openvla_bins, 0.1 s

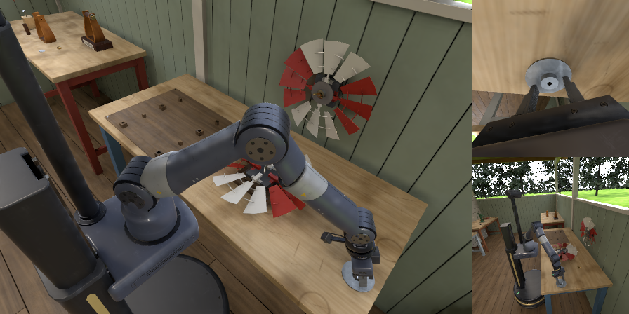R 358 330 787, 30 75 59, 21 -66 73, 51. Base. Camera 779, 4 -73 -68

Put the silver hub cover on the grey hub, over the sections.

128 129 129 128 128 128 119 128 128 128
